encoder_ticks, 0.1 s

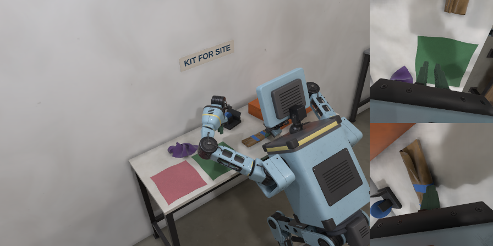R joints 150 23 -94 131 -99 89 17, 439 -53 26, 48 0 -88, -88 -2 -48, 0. L joints 154 42 -89 92 -70 109 -42, 531 241 147, -1 1 -100, -99 10 1, 16. Torso joints 218. Base. Camera -668 1016 1213, 75 -34 -56, -49 -86 -13
3750,2310,982,3535,920,3063,2241,0,3803,2528,1040,3096,1257,3284,1565,16,218,0,0,2048

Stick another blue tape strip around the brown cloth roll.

3761,2299,1010,3501,971,3072,2222,0,3803,2529,1041,3096,1257,3283,1565,16,218,0,0,2048
